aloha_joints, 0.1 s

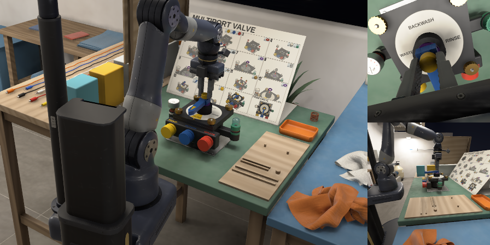R joints 11 24 84 0 72 3, 481 -84 175, 0 0 -100, -25 -97 0, 24. Torso joints 479. Base. Camera -966 -470 870, 84 27 -48, 32 -95 4
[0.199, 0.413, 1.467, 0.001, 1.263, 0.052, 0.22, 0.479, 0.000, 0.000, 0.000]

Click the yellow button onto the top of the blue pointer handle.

[0.198, 0.418, 1.478, 0.001, 1.247, 0.052, 0.15, 0.479, 0.000, 0.000, 0.000]
